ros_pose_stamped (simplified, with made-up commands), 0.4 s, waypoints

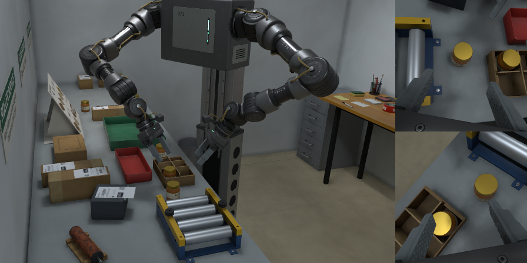R 397 84 949, -17 55 -82, 95 30 0, 74. L 367 232 976, 40 -44 -81, -74 -68 0, 74. Base. Camera 1436 1001 1570, -75 -55 -35, -60 80 4
right_pose: {position: {x: 0.3966, y: 0.0837, z: 0.9488}, orientation: {x: -0.565, y: -0.769, z: -0.177, w: 0.243}}
right_gripper: {position: 0.0736}
left_pose: {position: {x: 0.3666, y: 0.2324, z: 0.9756}, orientation: {x: 0.870, y: -0.383, z: 0.286, w: 0.125}}
left_gripper: {position: 0.0736}
base: {forward: 0.0000, left: 0.0000, turn_left: 0.000}

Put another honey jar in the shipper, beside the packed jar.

right_pose: {position: {x: 0.4258, y: 0.1328, z: 0.9455}, orientation: {x: -0.677, y: -0.672, z: -0.212, w: 0.212}}
left_pose: {position: {x: 0.3676, y: 0.2318, z: 0.9752}, orientation: {x: 0.869, y: -0.384, z: 0.286, w: 0.124}}
